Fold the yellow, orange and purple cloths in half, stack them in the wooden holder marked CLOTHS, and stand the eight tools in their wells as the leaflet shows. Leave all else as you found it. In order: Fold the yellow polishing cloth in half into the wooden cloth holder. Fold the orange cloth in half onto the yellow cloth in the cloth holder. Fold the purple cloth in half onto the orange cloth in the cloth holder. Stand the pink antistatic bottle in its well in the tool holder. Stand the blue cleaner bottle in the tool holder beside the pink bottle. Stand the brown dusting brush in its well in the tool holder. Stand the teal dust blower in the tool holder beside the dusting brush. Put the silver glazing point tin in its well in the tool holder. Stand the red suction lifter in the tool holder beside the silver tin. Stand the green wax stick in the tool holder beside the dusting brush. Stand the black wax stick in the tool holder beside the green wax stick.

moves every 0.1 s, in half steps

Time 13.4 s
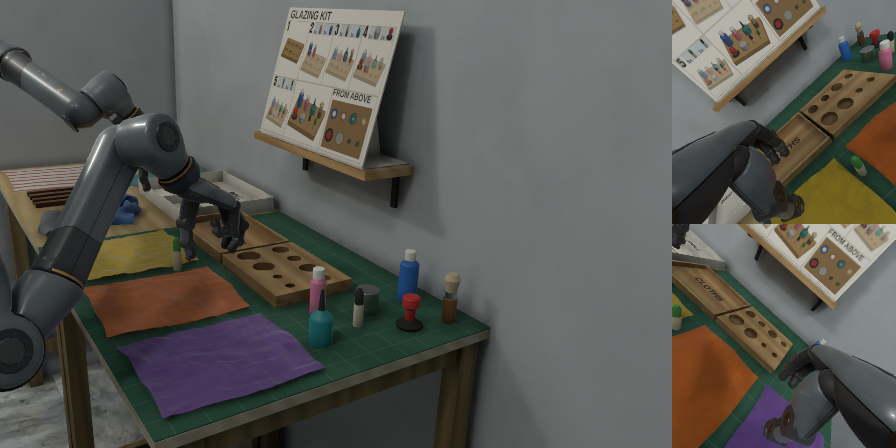C519 R450596498500600500576500565055t517511624i527582625m506582625r487540567e399603418 L409592580500600500411500455055t517489624i527418625m506418625r487460567e305525601

R452508573500496500500 L464518530500504500500
R451508575 L465518528
R451508575500496500500 L465518528500502500500
R451508575 L467520527500504500500
R452510573502496502500 L467520523
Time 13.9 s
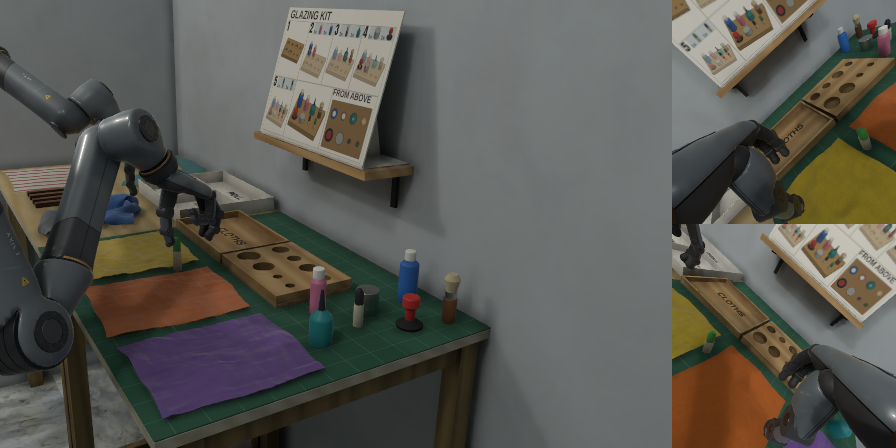C519 R436598518501600499574500567055t517511624i527582625m506582625r487540567e403604430 L400598587500600500409500458055t517489624i527418625m506418625r487460567e294521598

R452512573502496502500 L468520521500502500500
R450512569 L466518518500502500500
R446514566500496500500 L464518516500504500500
R444514566e509496541 L462518512
R443516564502496500500e528486535 L461518510500502502500
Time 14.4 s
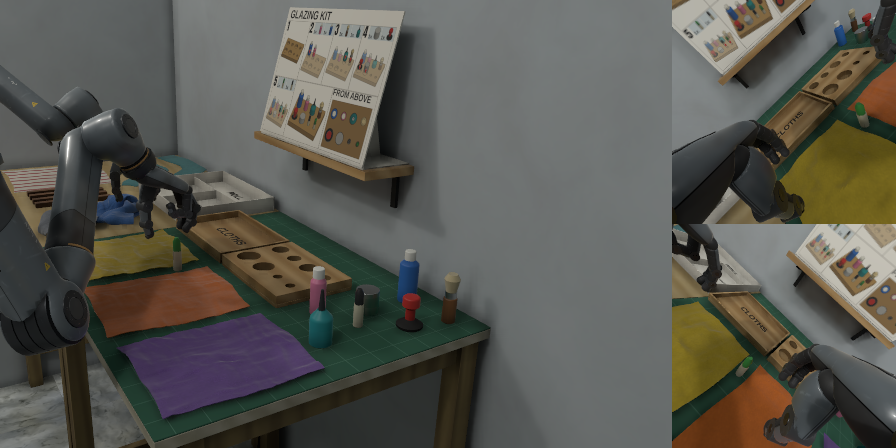C519 R421602537500600499572500570055t517511624i527582625m506582625r487540567e404604444 L390603592500600500408500460055t517489624i527418625m506418625r487460567e286518593

R441518562e534482536 L461518508500502502500
R450516551500498500500e530482534 L465516504500502500500
R462512536500498500500e525484525 L473512503
R471508527e522486519 L480508502500502500500
R473508525502498502500e520486518 L482508500
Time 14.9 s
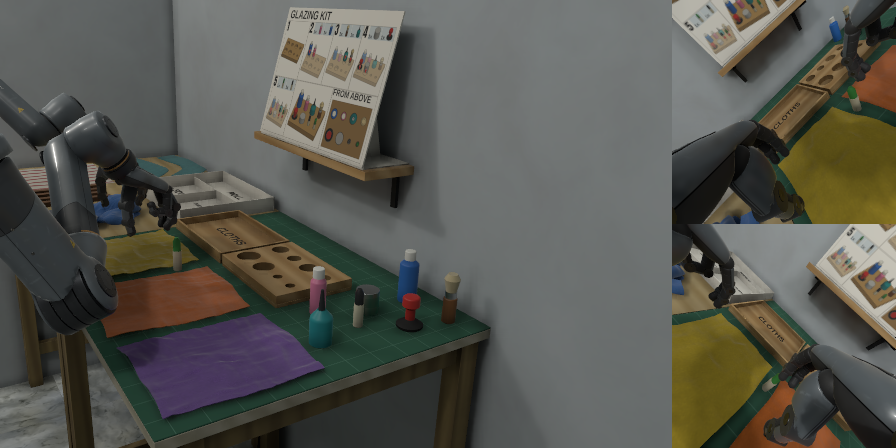C519 R410606548501600500571500571055t517511624i527582625m506582625r487540567e411600452 L382606592500600500408500461055t517489624i527418625m506418625r487460567e281514589

R469510529e520484522 L480506500e495480489
R464512532500498500500e521480528 L476508499500502500500e497474488
R466510530e523480529 L474512497e499474488
R475508523e521480525 L478510496
R482506516e520482516 L486504498
